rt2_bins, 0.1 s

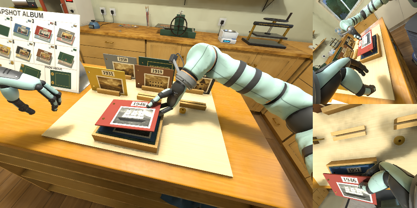R 517 -55 85, -27 95 -16, -10 -19 -98, 0, tips 11 34 104, 19 43 105, 4 44 105. L 526 223 101, 0 0 -100, -25 97 0, 36, tips 13 -15 104, 20 -63 105, 6 -64 105. Base. Head -10 23. Camera 255 -16 334, 73 -16 -66, -17 -98 6

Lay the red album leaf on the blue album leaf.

0 129 128 126 124 129 128 255 127 118 135 129 134 132 128 133 131 128 128 128 128 128 128 143 128 128 128 128 128 128 128 128 128 128 128 128 128 128
